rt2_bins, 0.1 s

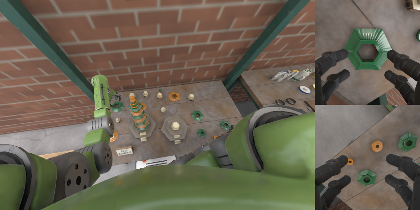R 167 -503 193, 0 0 -100, 58 81 0, 57, tips 18 -37 146, 18 36 147, -18 36 146, -18 -36 147. L 587 277 81, 0 -1 -100, -73 68 0, 57, tips 18 36 146, 18 -37 146, -18 -37 146, -18 37 146. Base. Camera 96 -10 833, 48 -7 -87, -15 -99 0

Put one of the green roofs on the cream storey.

0 128 128 128 128 128 128 139 128 128 128 128 128 128 128 128 128 128 128 128 128 128 115 128 128 129 142 128 127 128 128 129 128 128 129 128 128 127 128 128 128 128
